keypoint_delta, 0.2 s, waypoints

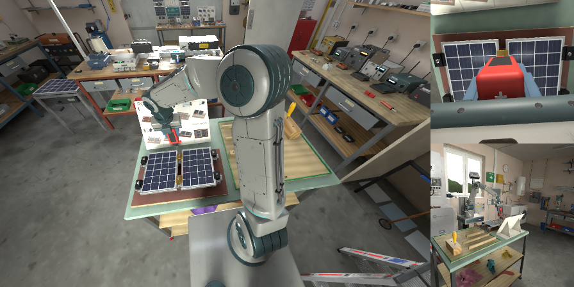R -199 480 467, -3 97 22, 99 -1 16, 42. Base. Camera 738, 0 76 65, 100 0 0

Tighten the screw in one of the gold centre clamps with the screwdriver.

R500504500510500502490500498 B500500500
